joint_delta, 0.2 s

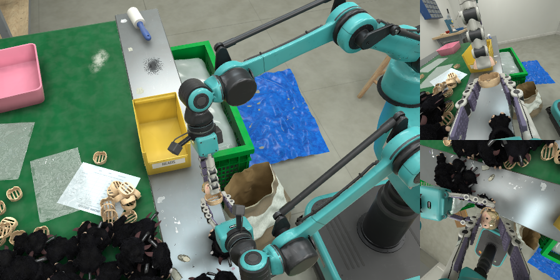R joints -10 61 100 19 89 3, 744 33 194, -4 33 -94, 11 -94 -33, 41. L joints 10 71 128 70 94 89, 740 65 143, 10 -94 -34, -99 -11 1, 45. Torso joints 124. Camera 896 653 1132, -15 -62 -77, -97 26 -1

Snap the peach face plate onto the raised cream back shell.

R496503516507497510490 L500500500500500500490
